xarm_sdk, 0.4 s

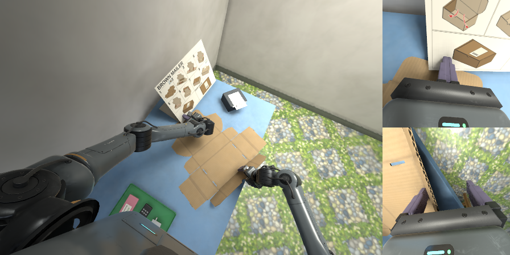R 400 -225 811, 3 7 -100, -36 -93 -8, 94. L 537 260 838, 20 80 -56, 97 -23 1, 0. Base. Camera 210 28 1673, 32 18 -93, 49 -87 0
right.set_servo_cartesian([400.2, -224.6, 811.0, -175.7, -0.3, -21.3])
right.set_gripper_position(850)
left.set_servo_cartesian([537.4, 259.6, 838.2, 178.8, -55.8, 77.8])
left.set_gripper_position(0)
base.move(0.0, 0.0, 0.0)

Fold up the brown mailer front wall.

right.set_servo_cartesian([390.0, -243.5, 797.0, -180.8, -0.1, -22.0])
left.set_servo_cartesian([534.6, 278.4, 830.2, 179.5, -55.9, 77.8])
left.set_gripper_position(2)
